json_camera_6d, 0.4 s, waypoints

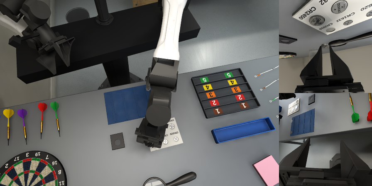R -290 -92 611, 49 79 36, -84 32 44, 75. L 36 168 561, -16 93 32, 96 22 -16, 19. Camera 631, 0 -41 -91
{"right": {"position": [-0.290, -0.092, 0.611], "rotation": [-0.236, 0.519, -0.821, -0.839, 0.317, 0.442], "gripper": 0.075}, "left": {"position": [0.036, 0.168, 0.561], "rotation": [0.226, -0.284, 0.932, 0.961, 0.224, -0.165], "gripper": 0.019}}

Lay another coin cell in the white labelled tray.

{"right": {"position": [-0.290, -0.092, 0.611], "rotation": [-0.236, 0.519, -0.821, -0.839, 0.317, 0.442], "gripper": 0.075}, "left": {"position": [0.054, 0.179, 0.581], "rotation": [0.112, -0.254, 0.961, 0.988, 0.129, -0.081], "gripper": 0.018}}
